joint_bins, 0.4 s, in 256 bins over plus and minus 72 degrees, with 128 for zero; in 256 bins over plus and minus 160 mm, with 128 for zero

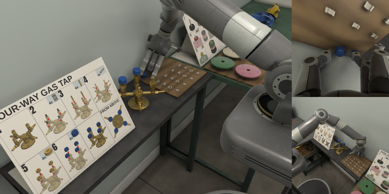R joints -2 63 -46 84 -90 -65 15, 692 -256 44, 27 13 -95, -37 93 2, 29, tips 0 -28 176, 30 106 172, 0 24 178, -30 97 175. Torso joints 758. Base. Camera 8 666 727, 49 -62 -61, -79 -62 0

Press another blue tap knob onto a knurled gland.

125 120 125 133 124 124 132 24 128 128 128 128 132 125 128 129 128 128 135 125 128 128 128 128
